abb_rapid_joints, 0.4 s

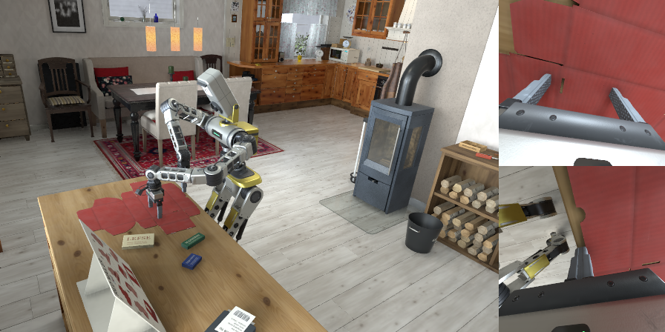R joints 119 -6 -134 109 -67 40 3, 318 12 843, -1 -1 -100, 100 -1 -1, 0. L joints 75 27 -81 71 -104 88 44, 537 155 845, 0 0 -100, 1 -100 0, 110. Torso joints 385. Base. Camera 1054 1672 1795, -53 -75 -40, -83 55 6
T_ROB_R: MoveAbsJ [118.9,-6.4,-134.4,109.5,-67.3,39.6,3.1], vmax, fine, tool0;
T_ROB_R: g_MoveTo 0.0;
T_ROB_L: MoveAbsJ [74.6,26.6,-80.8,70.5,-103.6,87.5,44.0], vmax, fine, tool0;
T_ROB_L: g_MoveTo 109.8;
Set_torso [385.5];
Set_base [0.0,0.0,0.0];

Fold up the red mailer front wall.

T_ROB_R: MoveAbsJ [119.4,-4.8,-132.9,108.7,-66.4,41.9,1.3], vmax, fine, tool0;
T_ROB_L: MoveAbsJ [73.5,26.2,-81.3,69.4,-104.0,86.2,43.1], vmax, fine, tool0;
T_ROB_L: g_MoveTo 110.0;
